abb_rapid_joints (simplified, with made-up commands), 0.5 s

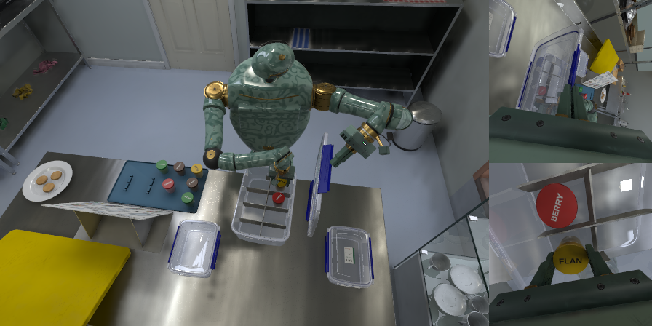R joints 85 2 -85 99 117 -120 -36, 380 66 64, 0 0 -100, -12 -99 0, 54. L joints 111 60 -59 98 -95 96 25, 509 232 426, 41 -65 -64, -6 -72 69, 2. Torso joints 291. Base. Camera 1062 34 1204, -57 -10 -82, -9 99 -7
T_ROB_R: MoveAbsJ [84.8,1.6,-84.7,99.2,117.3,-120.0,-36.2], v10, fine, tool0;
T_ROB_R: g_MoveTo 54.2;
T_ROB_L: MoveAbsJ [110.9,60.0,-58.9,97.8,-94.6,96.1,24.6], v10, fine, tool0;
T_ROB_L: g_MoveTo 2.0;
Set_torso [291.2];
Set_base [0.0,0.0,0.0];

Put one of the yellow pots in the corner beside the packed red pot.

T_ROB_R: MoveAbsJ [82.7,2.1,-85.1,99.5,114.3,-119.1,-37.2], v30, fine, tool0;
T_ROB_R: g_MoveTo 68.2;
T_ROB_L: MoveAbsJ [110.8,60.1,-58.8,97.8,-94.4,96.0,24.7], v10, fine, tool0;
T_ROB_L: g_MoveTo 0.5;
Set_base [0.1,0.1,0.0];
